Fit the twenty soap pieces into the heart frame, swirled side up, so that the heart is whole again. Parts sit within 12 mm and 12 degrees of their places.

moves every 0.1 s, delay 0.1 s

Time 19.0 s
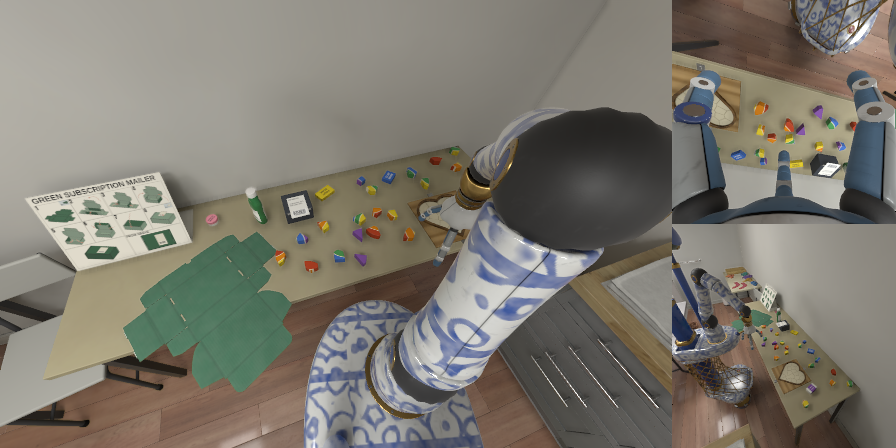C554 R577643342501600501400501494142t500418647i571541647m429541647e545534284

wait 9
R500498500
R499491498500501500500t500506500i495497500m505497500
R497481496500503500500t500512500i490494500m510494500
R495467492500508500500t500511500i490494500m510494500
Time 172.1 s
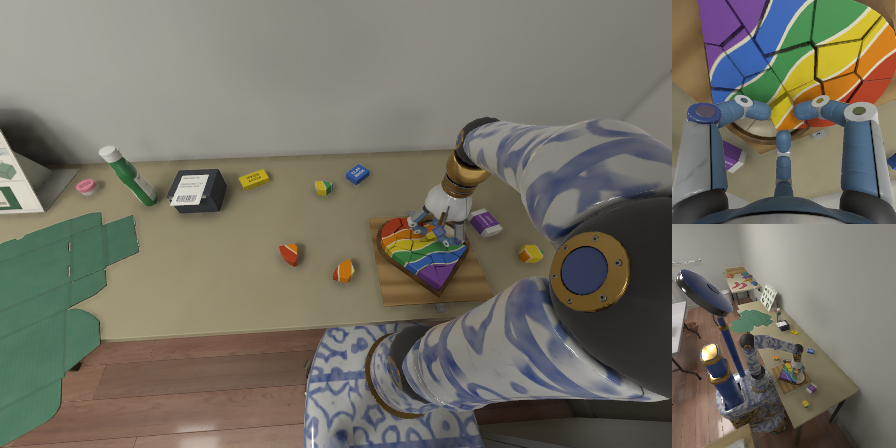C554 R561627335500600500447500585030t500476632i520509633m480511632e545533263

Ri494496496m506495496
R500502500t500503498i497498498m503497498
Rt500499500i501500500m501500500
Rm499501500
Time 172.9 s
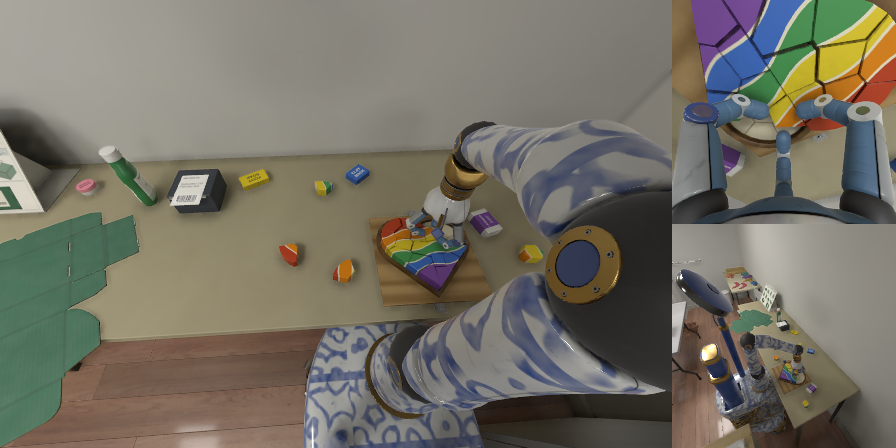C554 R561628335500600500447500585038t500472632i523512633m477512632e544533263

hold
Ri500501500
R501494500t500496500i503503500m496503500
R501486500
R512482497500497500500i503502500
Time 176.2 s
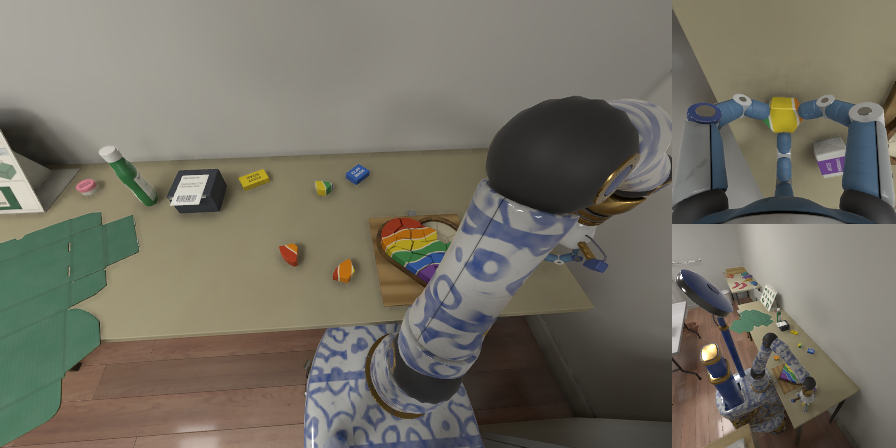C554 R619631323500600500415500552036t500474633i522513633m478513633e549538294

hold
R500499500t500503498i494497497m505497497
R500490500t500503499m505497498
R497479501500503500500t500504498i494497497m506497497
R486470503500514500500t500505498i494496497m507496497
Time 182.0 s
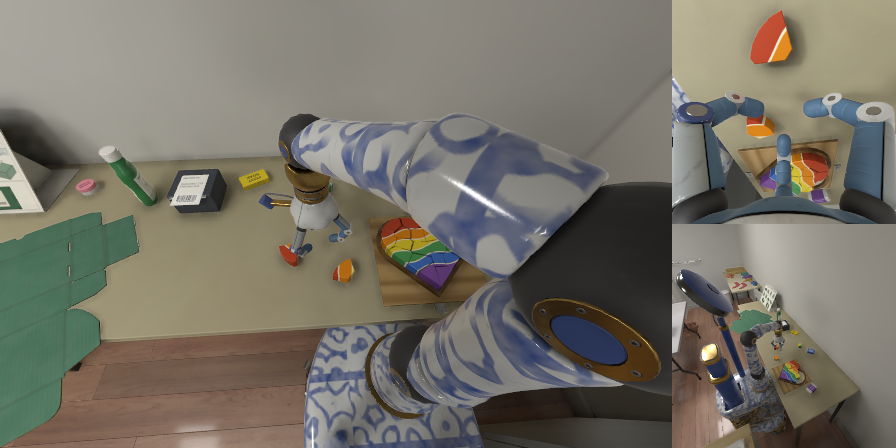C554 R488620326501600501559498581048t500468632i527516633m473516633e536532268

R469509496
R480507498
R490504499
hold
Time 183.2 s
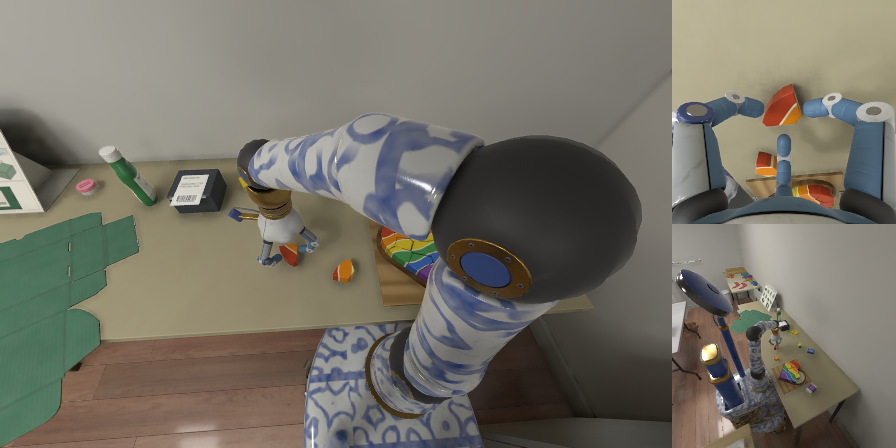C554 R476629325500600502560499580048t500468632i527516633m473516633e530533275

R500505500t500505500i496497500m505497500
Rt500504500i496497500
Ri496497500m505497500
Rt500506500i495498500m505497500
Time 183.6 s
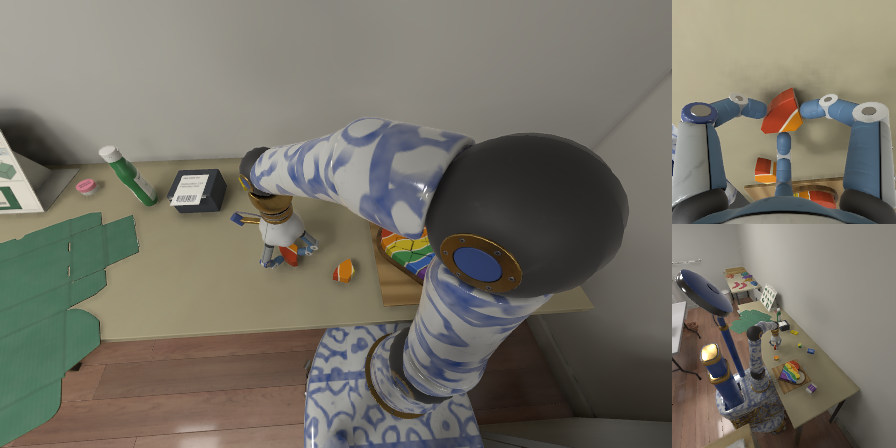C554 R476631325500600502560499580038t500472632i524513633m477513633e529533275

Rt500505500i495498500m505497500
Rt500504500i499500500m501500500
Rt500501498i496497497m505497497
Rt500502498i495497496
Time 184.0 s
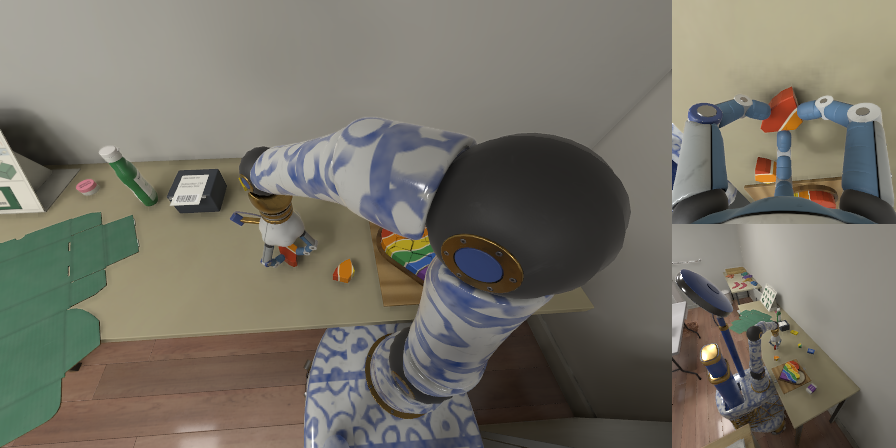C554 R476631325500600502560499580033t500475633i521512633m480512633e529533275

Rt500503498i494496496m506496496
Rm507496497
R500499500t500504498i493496497m507496496
R500490500t500505498i492496496m508495496
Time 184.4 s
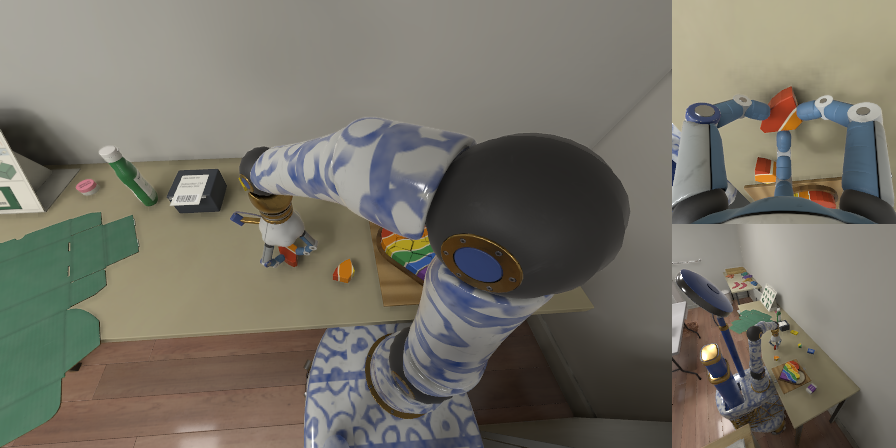C554 R476631325500600502560499580033t500475632i521512633m480511633e529533275

R503480501500502500500
R515471504500508500500t500506497i490495495m509495495
R529467507500516500500t500507496m510494494
R546477511500528500500t500508496i489494494
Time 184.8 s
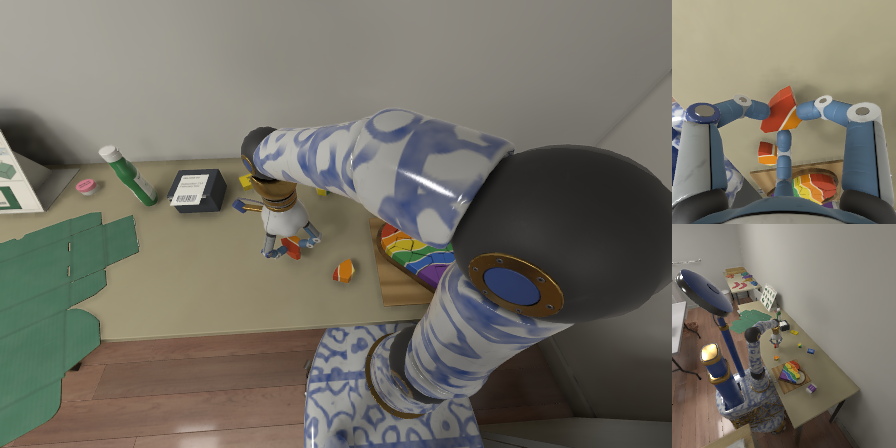C554 R483619327500600502570499571032t500475633i521512633m481512633e535532269

R558491514500539500500i488494493m511493493
R563498515500543500500
R563500515500544499500t500509495i487493492m512492492
R564501515499544499500
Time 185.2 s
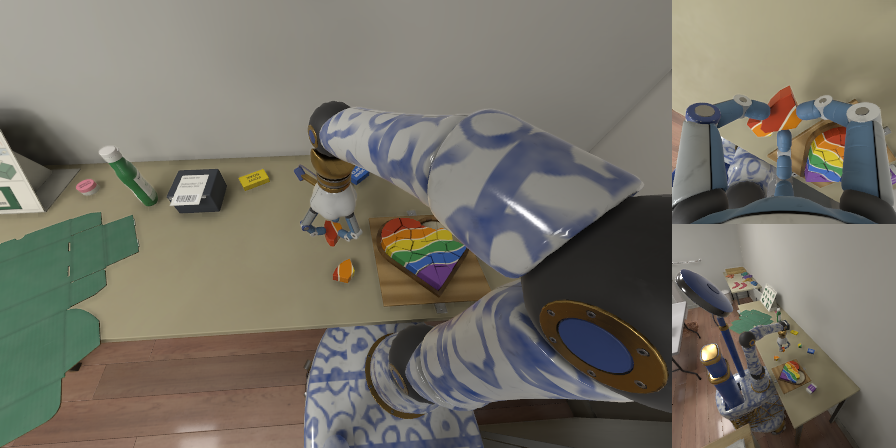C554 R509617333500600502599500517032t500475633i521512633m481512633e541532261

R565501516500545499500
R564501515500544499500
R563501515500544499500
R563501515500544499500
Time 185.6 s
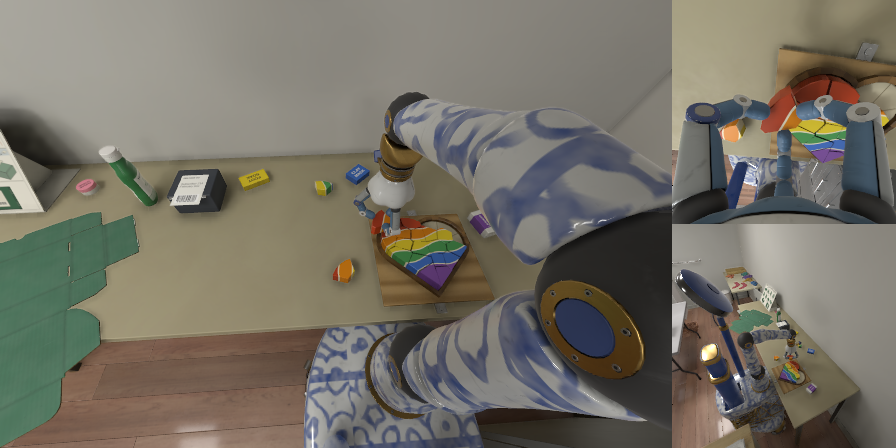C554 R537617339499600501588501452032t500475633i521511633m481512633e541532261

R562502515500542499500
R554503513500533499500
R544504511500523499500
R530506507501513498500
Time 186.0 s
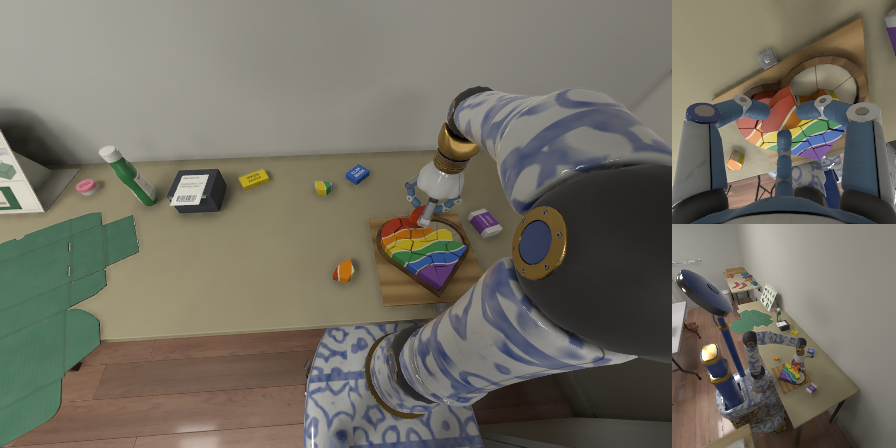C554 R561619344499600501553501415032t500475633i521511633m481512633e541532269

R518508505
R508505502500501499500
hold
R500499500
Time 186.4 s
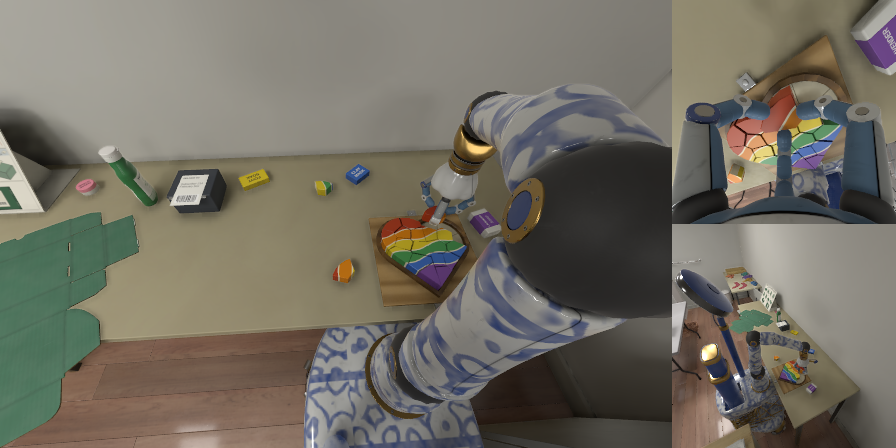C554 R566621345500600501549501413032t500475633i521511633m481512633e541533272

hold
R500500500501501499500m511491492
R499500498502502495500
R499500496502502491500
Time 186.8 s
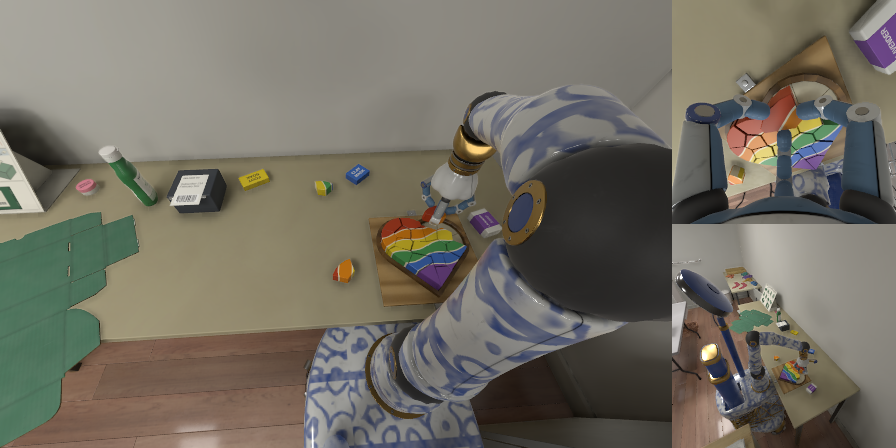C554 R565621345504600503548501412032t500474633i521511633m481511633e541532270

R499503497501502493500
R500505499
R500505499
R499504498
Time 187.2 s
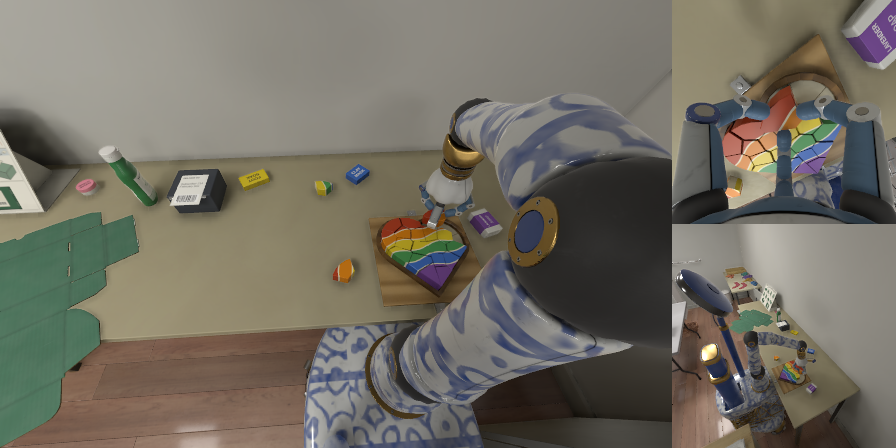C554 R565623344510599503546498411032t500474633i521511633m481511633e541532269

R499505498
R499505498
R499505498
R499504499
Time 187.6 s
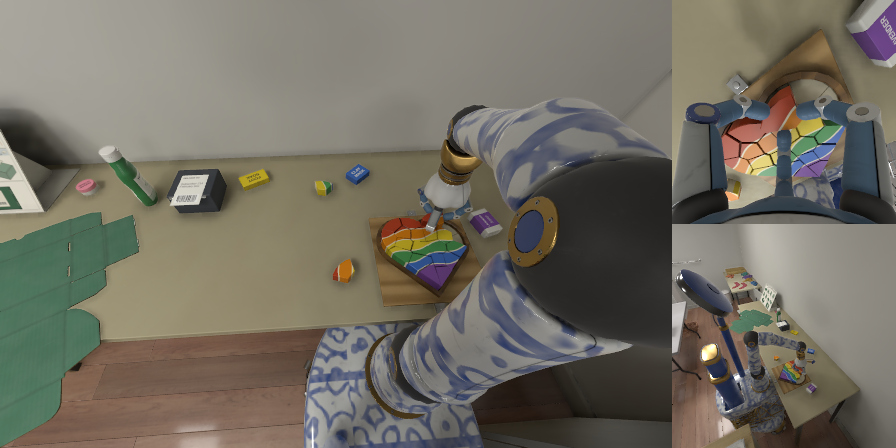C554 R565625343510599503546499411032t500474633i521511633m481511633e541532269

R500505499
R500505500
hold
R500501501t500505498i494497497m505495497
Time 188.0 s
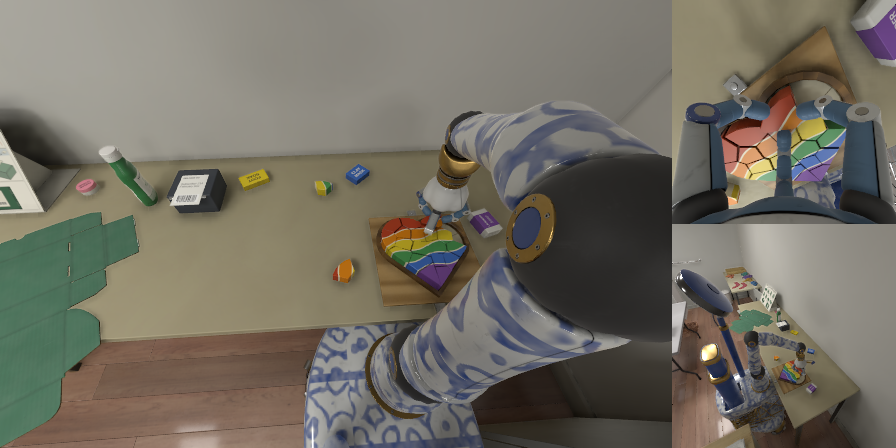C554 R565627343510599503546498411032t500474633i521511633m481511633e541532270

R500501500t500499500i500500501m500500501
R500501500i501501500m499501500
Rt500498500i502501500m498501500
Rt500496500i504502500m495503500
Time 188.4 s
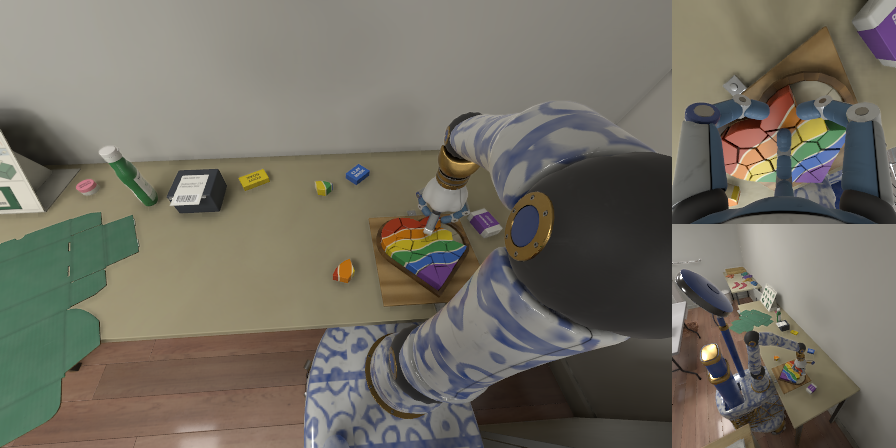C554 R565627343510599503546499411034t500473633i522512633m480512633e541532270

Rt500498500i503502500m496502500
hold
hold
R500498500t500501500i499500500
R499489499500498500500t500497500i503502500m496502500
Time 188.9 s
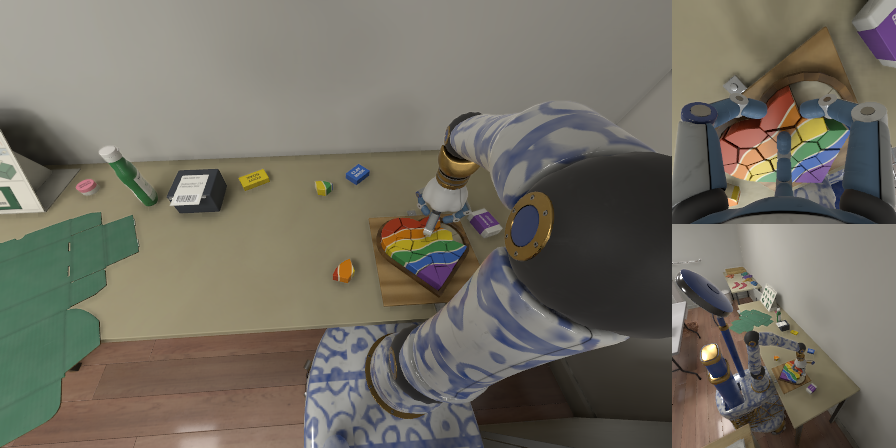C554 R565627343510599503546499411040t500471633i524514633m476514633e541532270

R496481497499493500500
R485481491498480501500
R473485485497466501500i502501499e506500476
R467491481496457500500e508501475
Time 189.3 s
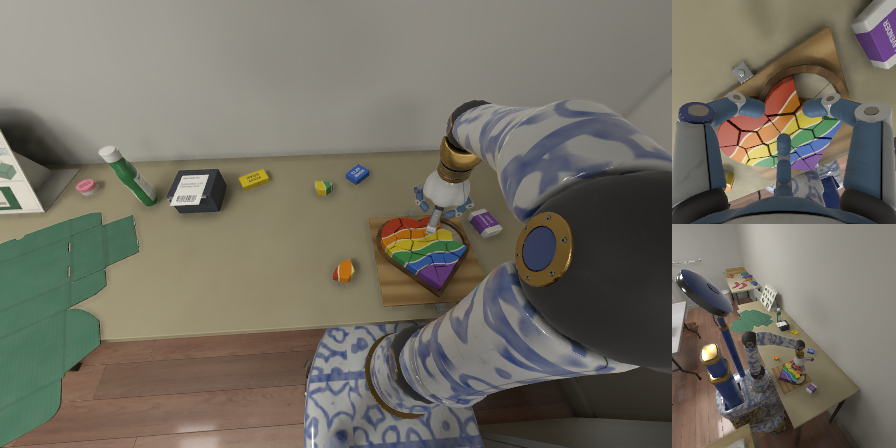C554 R560620340509600504565497424047t500469633i527516633m473516633e542532261

R466496480496453501500e508503478
R465498479496452501500e509503480
R464499479496452501500e510503483
R464500479496452501500e512504486
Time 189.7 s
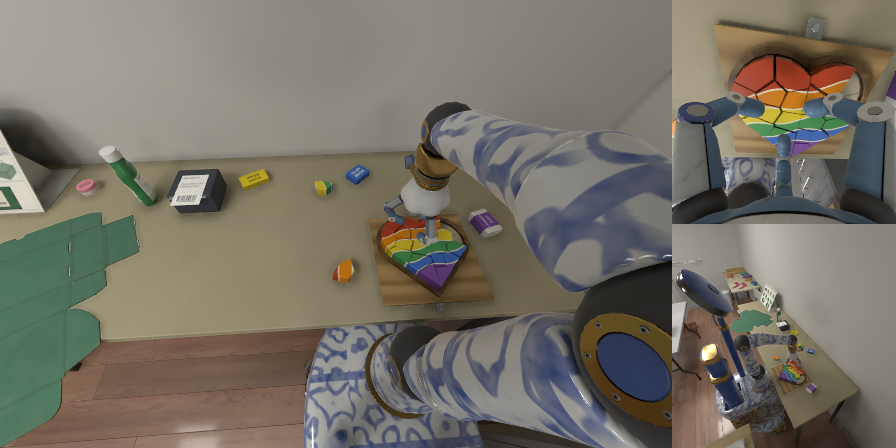C554 R545618332507600503599494485048t500468633i528516632m472516633e546534252

R464501479496452502500
R465501479496452502500
R465502479497452502500
R465504479497453502500
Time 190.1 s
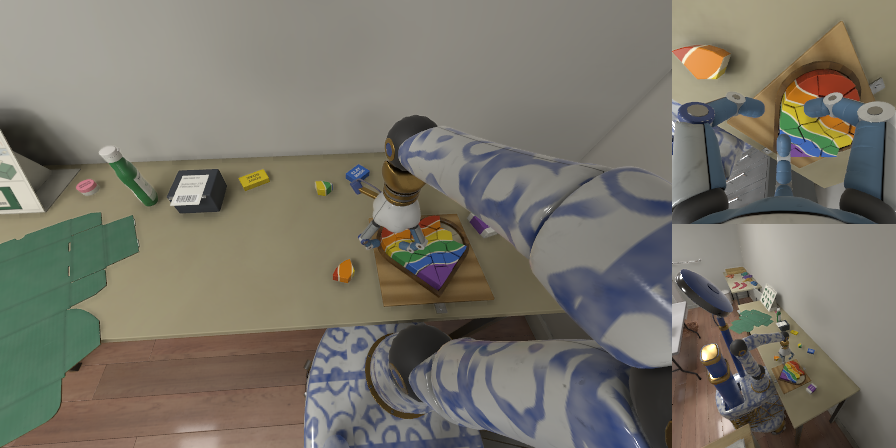C554 R529619323505600502583495555048t500468633i528516632m472516633e552535248

R466505480497454502500e514502504
R468506482498459502500e512501507
R472507484499468502500
R478507487499480502500
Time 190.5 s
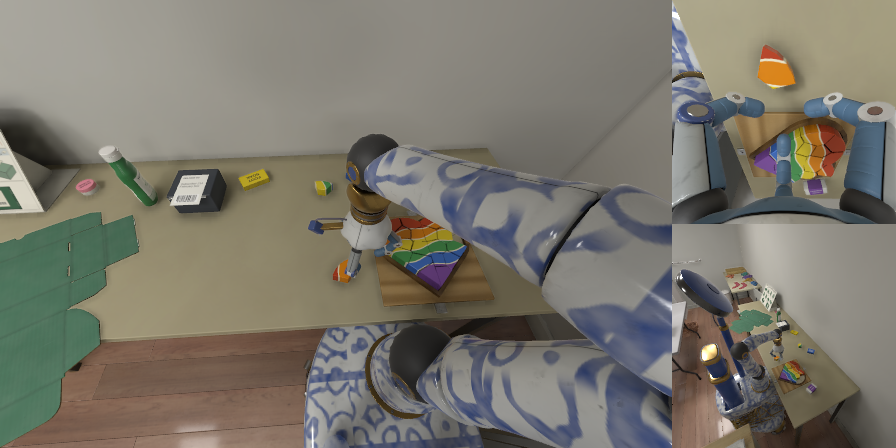C554 R515621314502600502533498594048t500468633i528516632m472516633e556536250

R484505490499491501500
R491503494499497501500
hold
hold
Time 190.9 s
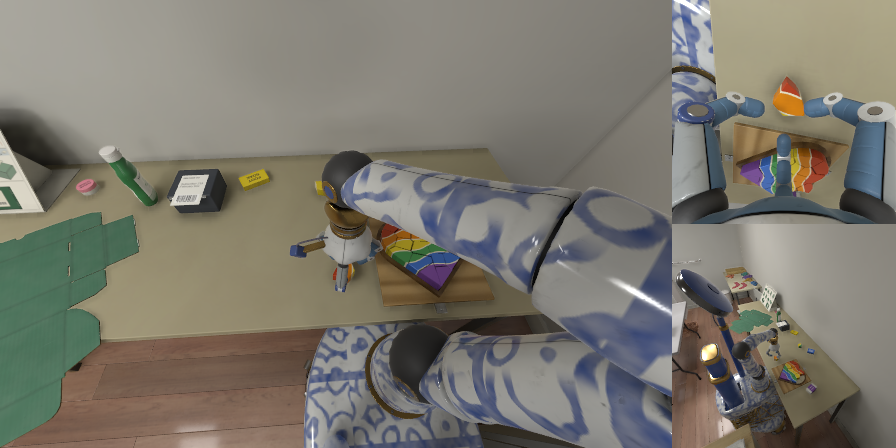C554 R509623311501600501520499598048t500468633i528516632m472516633e556536251

R500499501500500500500
R500500501
R500505502
R501511504
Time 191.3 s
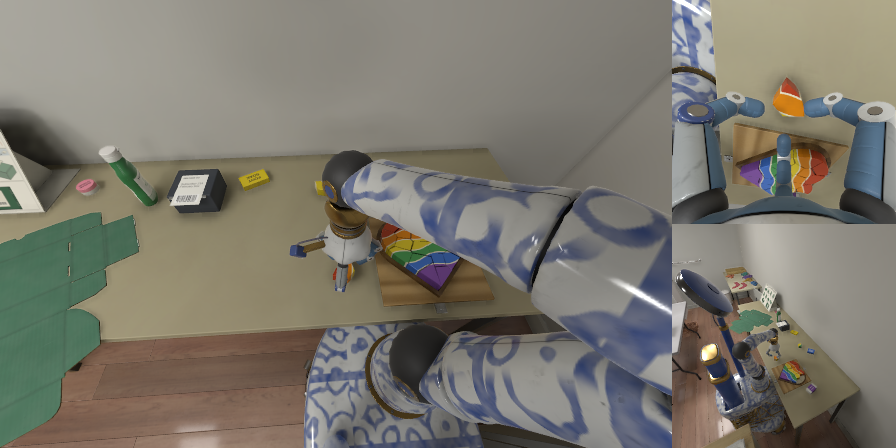C554 R509623311501600501519499598048t500468633i528516632m472516633e556535251

R501514504501500501500
R500515503
R500513501
R500509500t500502500i497499500m502499499
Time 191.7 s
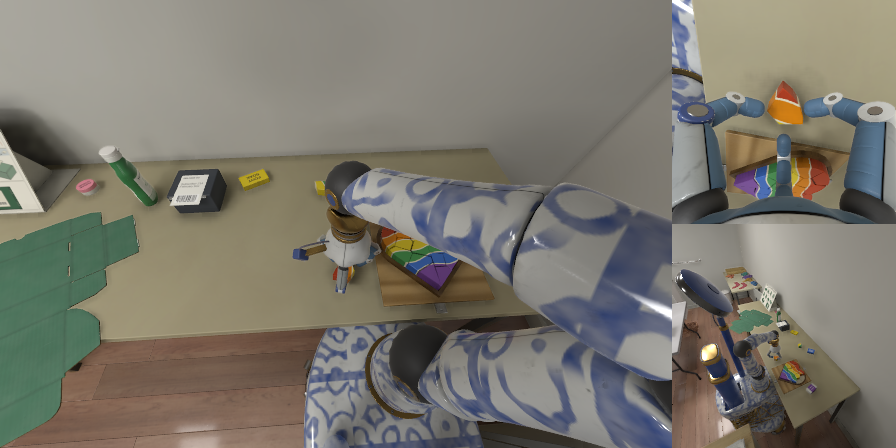C554 R509629313500600501519499598048t500468633i528516632m472516633e553535253

R500505500t500504500i495498500m504498499
Ri496498500
Ri496497500m504498500
R500500500t500506500i496497500m504498500
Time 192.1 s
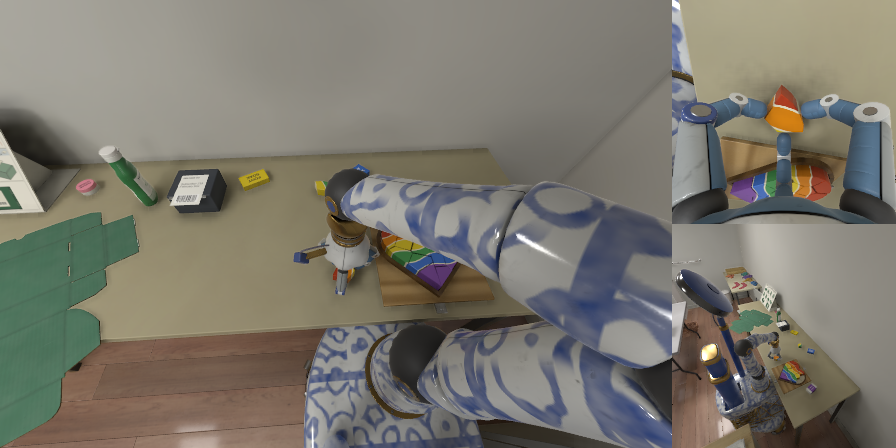C554 R509631313500600501519499598040t500472633i524514632m476514632e553534254

Ri496498500m504498500
Ri496498500m504498500
Rt500500498i497498498m503498498
Rt500501498i495497497m505497497
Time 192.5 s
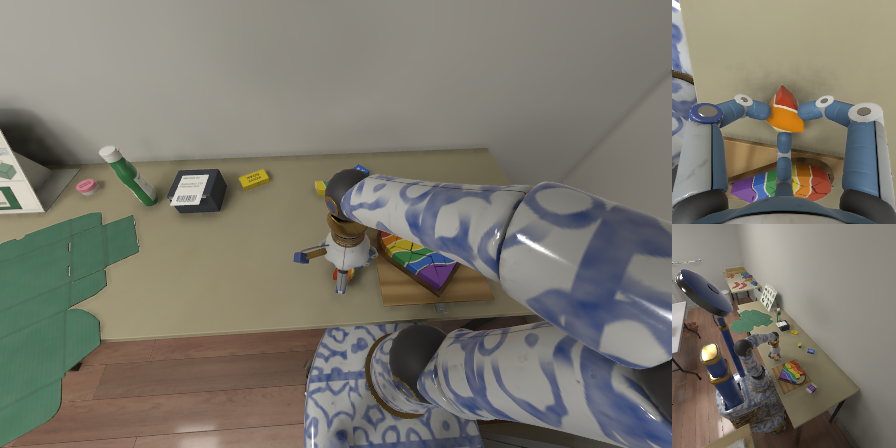C554 R509631313500600501519499598034t500475632i521512632m479513632e553534254

Rt500502498
Ri497498498m503498498
R500499500
R500491500i496498498m504497498
R502481501500501500500t500503499i495497498m505497498
R512471506500507500500t500504498i494497497m506497497
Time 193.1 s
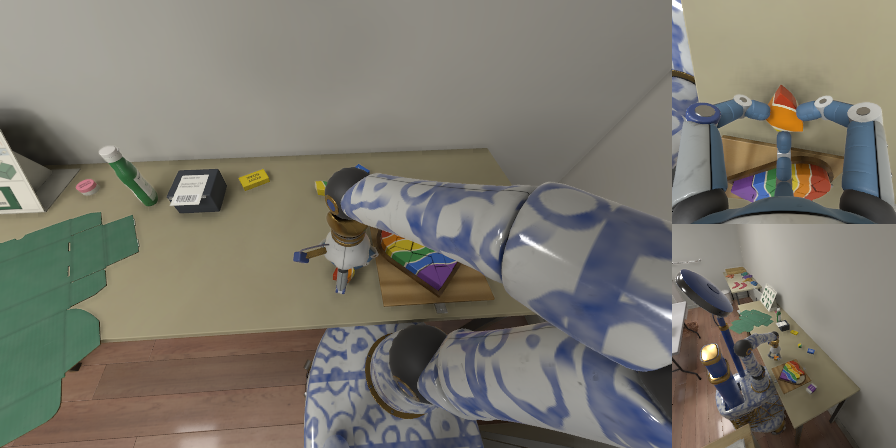C554 R509629313500600502520499598033t500475632i521512632m479512632e554535252

R524467512500515500500t500505498m506496497
R540478519500526500500t500505497i493496496m507496496
R552492525500535500500t500506497i492496496m508495496e496500495
R556498527500539499500i491495495m508495495e491498502
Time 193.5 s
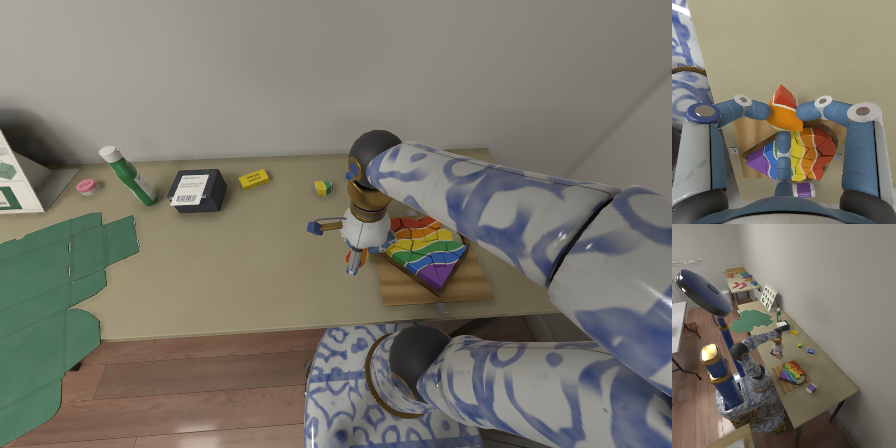C554 R523618319499600502548499588033t500475632i521511632m479512632e556536247

R557500526500540499500t500507496m509494494
R558502526500540499500i490494494m510494494
R558502527500540499500
R556502527500539499500
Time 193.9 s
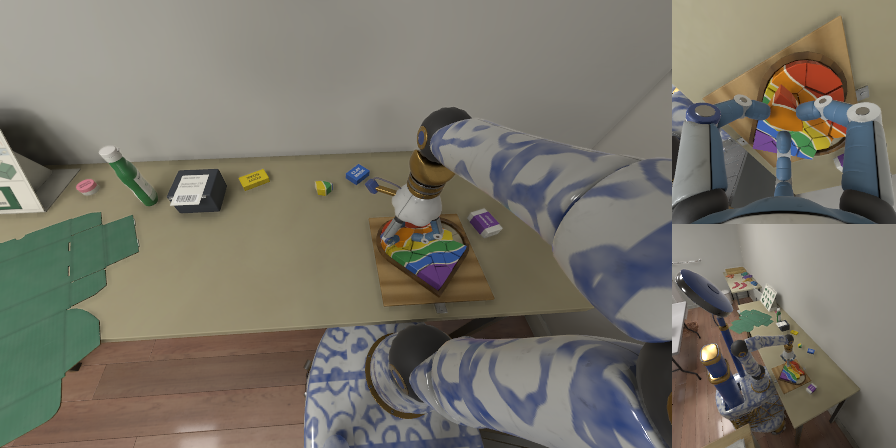C554 R548618330499600501589501545033t500475632i521511632m479512632e548534254

R554502525501537498500
R548503522501531498500
R539504518501523499500
R526506512501513499500
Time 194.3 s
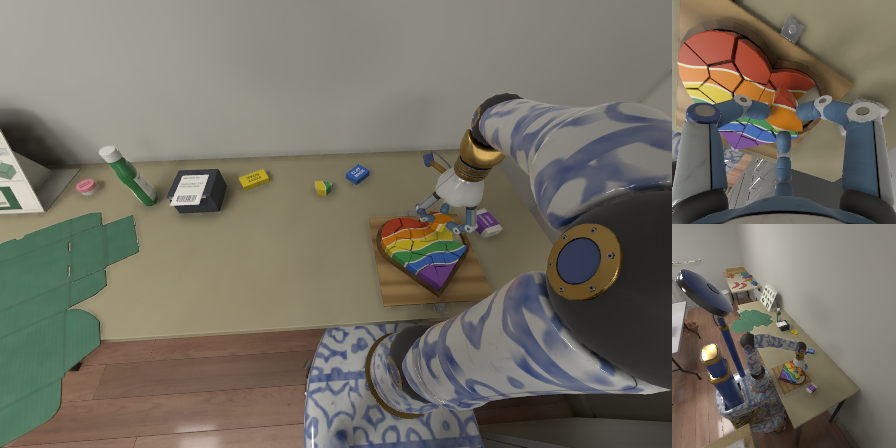C554 R569619340499600501600501496033t500475632i521511632m479512632e543533269

R516508507500505499500
R507505504
hold
R500500499501500499500
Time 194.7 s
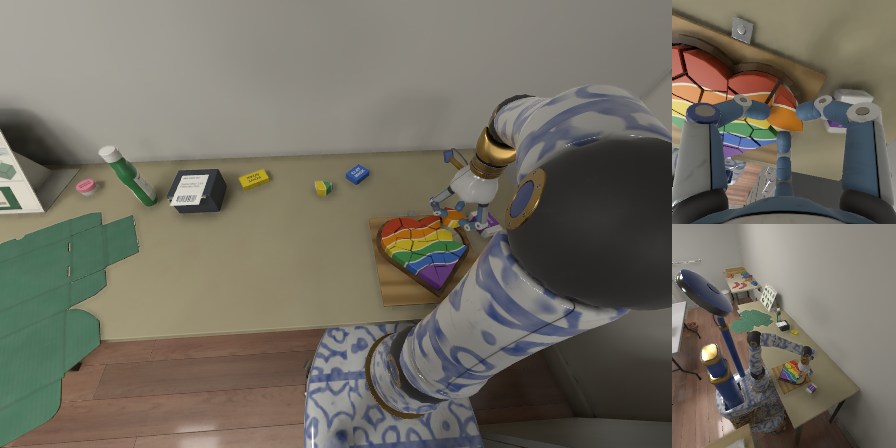C554 R575621343500600501599501488033t500475632i521511632m479512632e543533273

hold
hold
hold
R500500498
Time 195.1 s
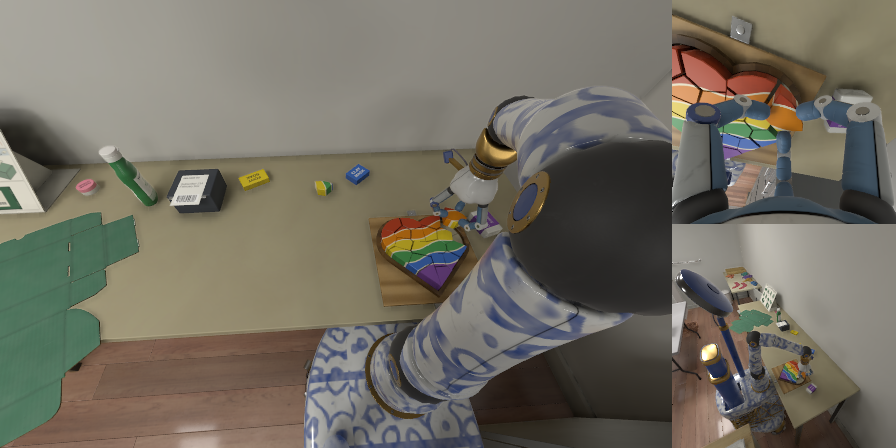C554 R575621343500600502599500488033t500475632i521511632m479512632e543533273

R499501497499501500500
R499503498
R500505499
R500505499
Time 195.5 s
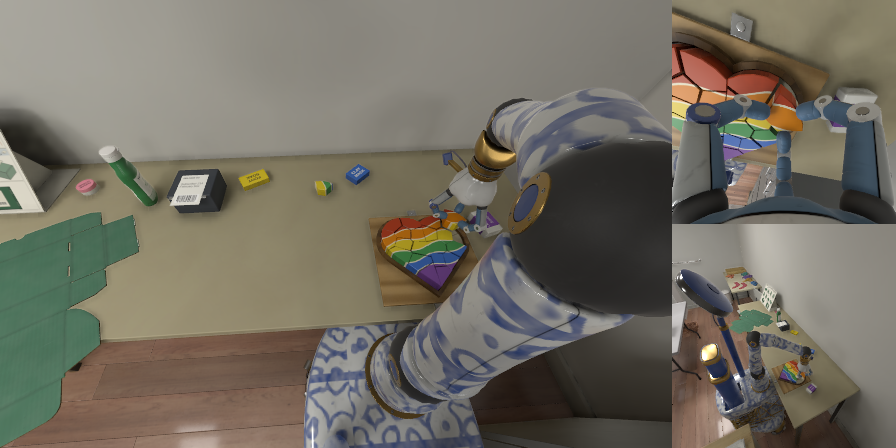C554 R575623342500600501599500488033t500475632i521511632m479512632e543533273

R499505500
R499505500
R499505499
R499505499
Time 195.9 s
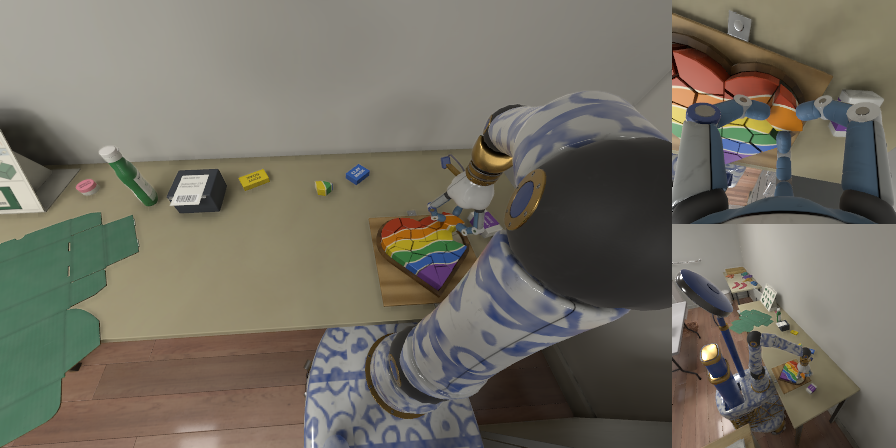C554 R574625341500600501599500488033t500475632i521511632m479512632e543533273

R499505500
R500505500
R500505500t500505498i494497497m506496497
R500503500t500501500i499500500m501500500
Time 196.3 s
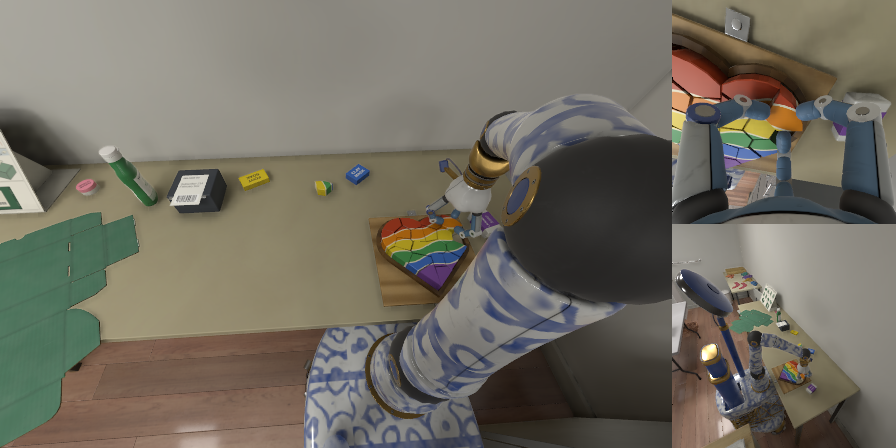C554 R574628341500600501599500488033t500475633i521511632m479512632e542533274

Rt500499500i501500500m499500500
Rt500498500i502501500m498501500
Rt500497500i503502500m497501500
Rt500497500i504503500m497502500
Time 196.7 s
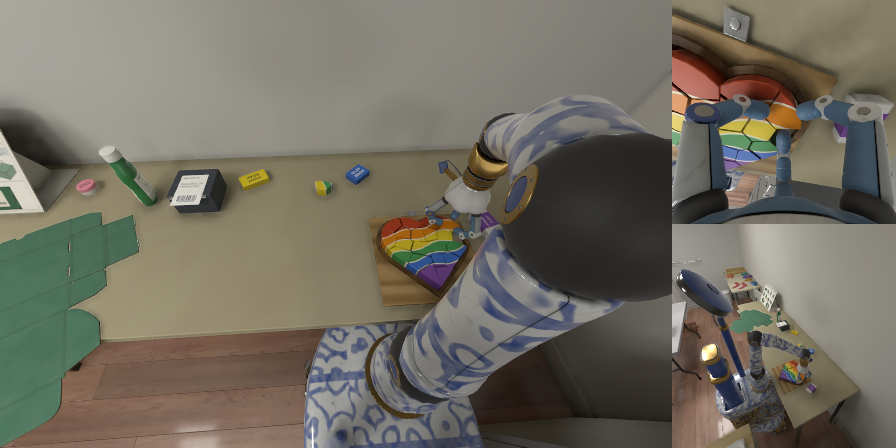C554 R574628341500600501599500488036t500473633i522512632m477513632e542533274

hold
hold
hold
R500491500t500497500i502502500m497502500
R497481501
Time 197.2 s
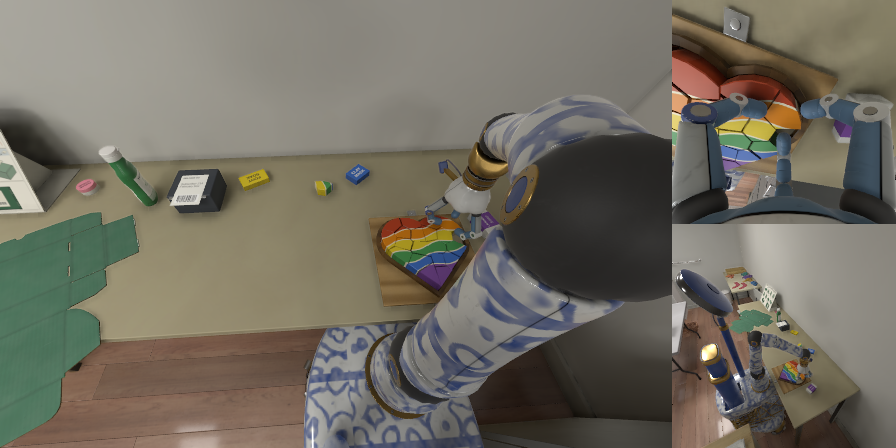C554 R574627341500600501599500488042t500471633i525514632m475514632e543533274

R483478507500498500500
R467481514500496500500
R454488520500494500500
R447495523500493501500
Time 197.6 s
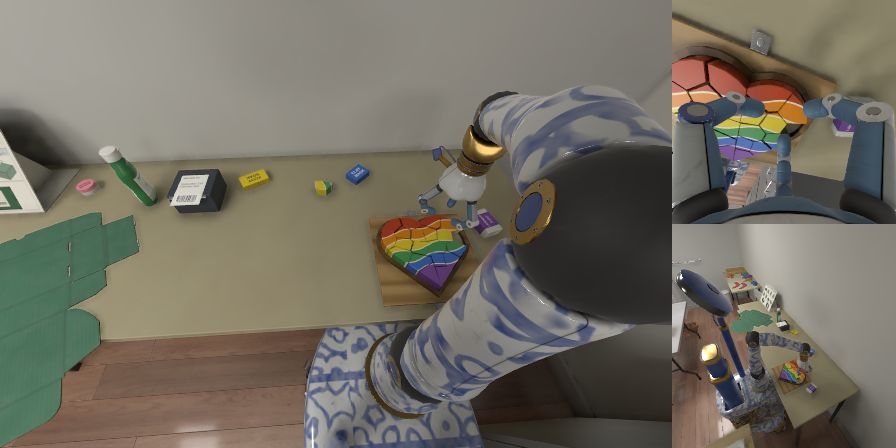C554 R564619346501600501600499492047t500468633i527516632m473516632e542533272

R444499524499493501500
R444501524499493500500
R443501524500493500500
R443501524501493501500
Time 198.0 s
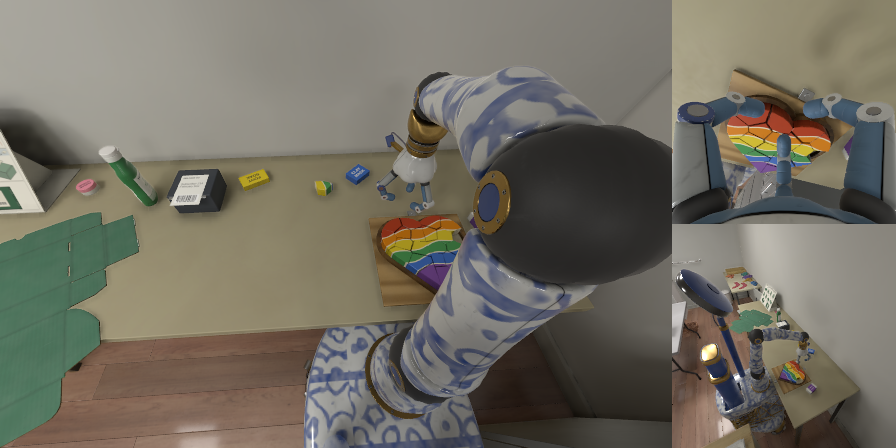C554 R540618357501600500600499502047t500468633i527516632m473516632e536534281

R444501524501493501500
R445502524500493501500
R446505523500493501500e474511526
R448508522500494501500
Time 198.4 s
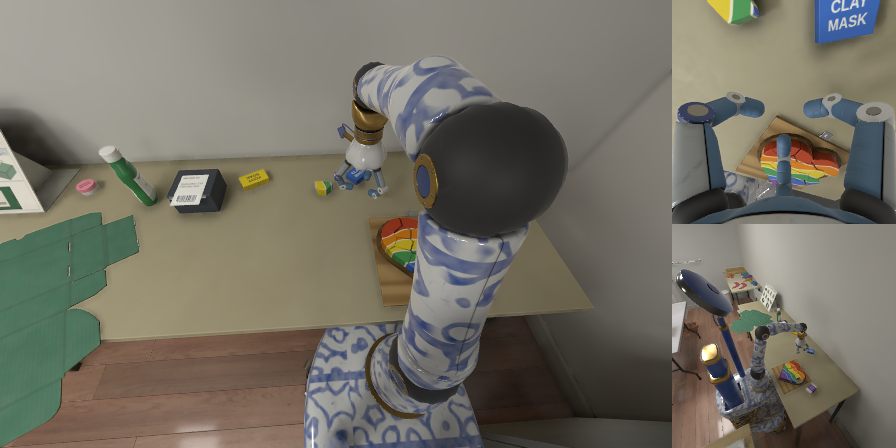C554 R515618367501600500599499513047t500468633i527516632m473516632e526538292

R455509519501495501500
R465509516501496501500
R476508511
R484506507
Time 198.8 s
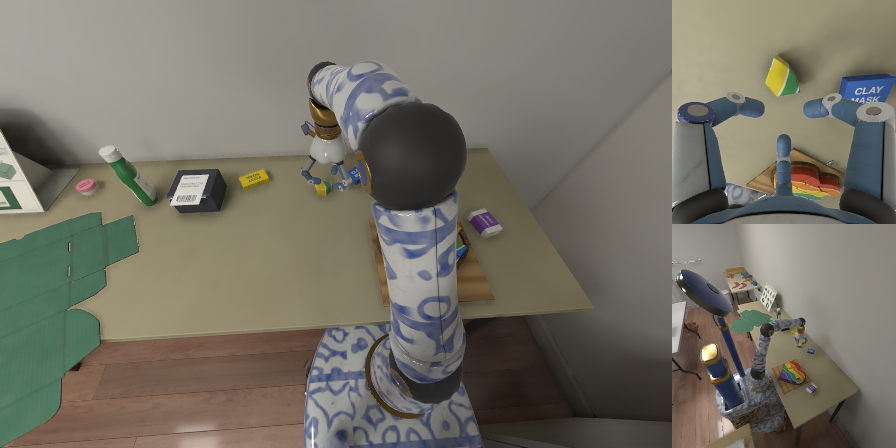C554 R497622375501600500598499520047t500468633i527516632m473516632e518543300

R493502504
hold
R500500500
hold
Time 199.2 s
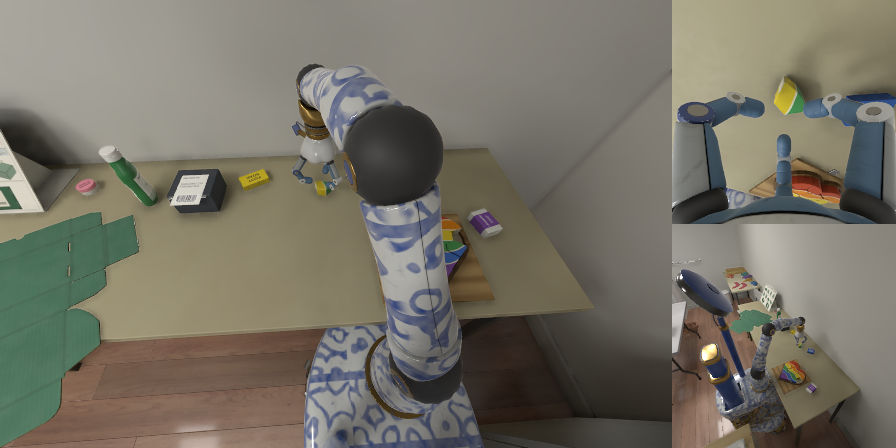C554 R494623377500600500598500520047t500468633i527516632m473516632e517543301

R501501500500499500500
R502504503500496500500
R502508505500493500500
R501511504500491500500
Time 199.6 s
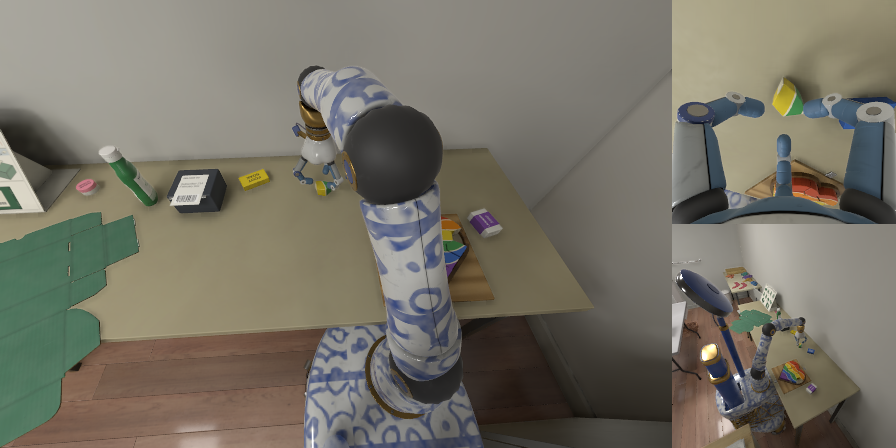C554 R495625378500600500597500526047t500468633i527516632m473516632e516544302

R501513502500490500500
R501511501501494500500
R500509500501498500500t500502500i498498500m502499500
R500505499t500504500i496497500m504498500
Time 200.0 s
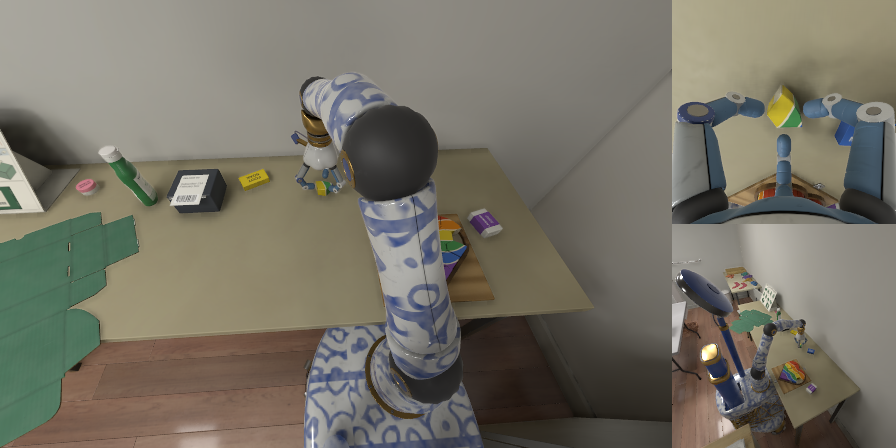C554 R495630378500600501594499535047t500469633i527516632m473516632e516545304

R500502500
Rt500503500i496498500m504498500
Rt500506500i496498500m504498500
R500500500i496498500m504498500
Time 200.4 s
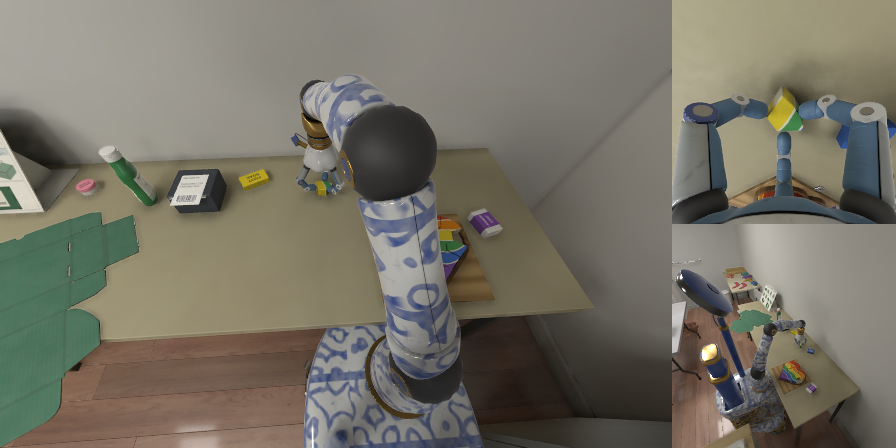C554 R495630378500600501594499535034t500475633i521512632m478513632e516545304

Rt500504500i496498500m504498500
Rt500498500i500500501m504497500
Rt500500499i498498499m502499499
Rt500502498i495497497m504498497
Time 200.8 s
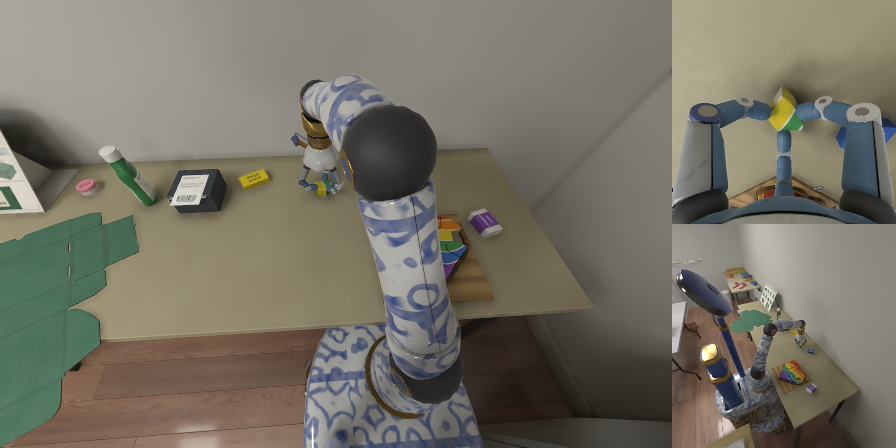C554 R495630378500600501594499535032t500475633i521512633m480511633e516545304

Rm504498497
R500499500t500503499
R500490500
R503478498500501500500t500504499i495497498m505497498
R515469492500506500500t500505498i494497497
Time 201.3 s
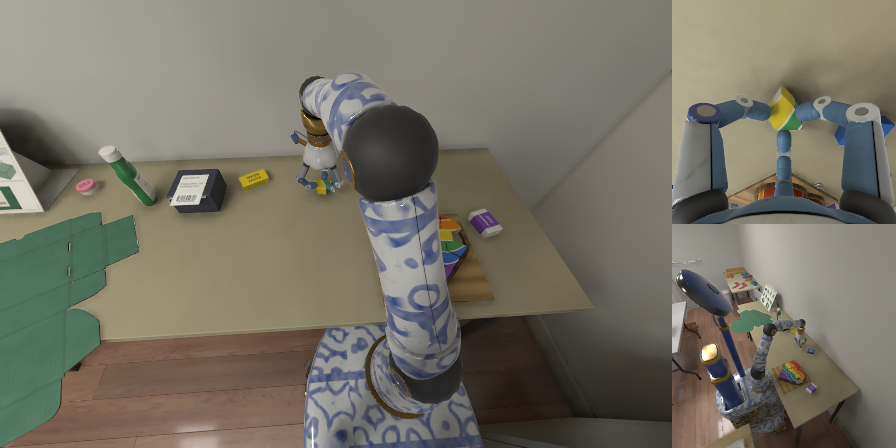C554 R495626378500600501594499534030t500476633i520511632m481511632e517544302

R530467485500513500500i493496497m506496497
R545478477500521500500t500506497i492496496m507496496
R556492472499528500500i492495495m508495495
R560498469499532500500t500507496i491495495
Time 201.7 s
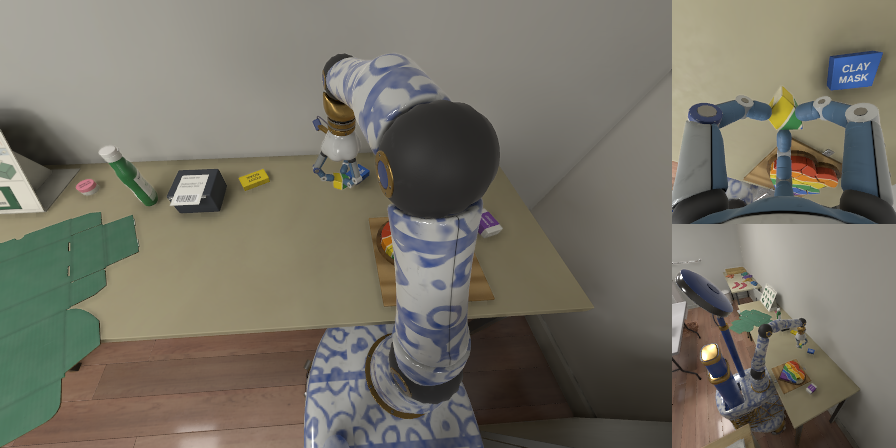C554 R514617368500600501600500504030t500476633i520511633m481511632e527537290

R560500469500533500500i490494494m509494495
R561500469500532499500t500508495m510494494
R561500469499532499500i489493493
R561500469499533499500t500509495m511493493
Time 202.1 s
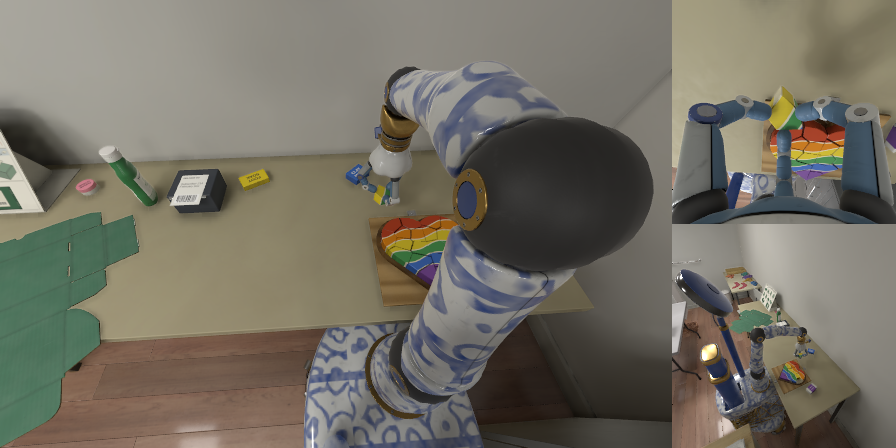C554 R540617354500600502590501456030t500476633i520511633m481511632e538533276

R560500469499533499500
R560500469499532500500
R559500470500531500500
R552501473500525499500
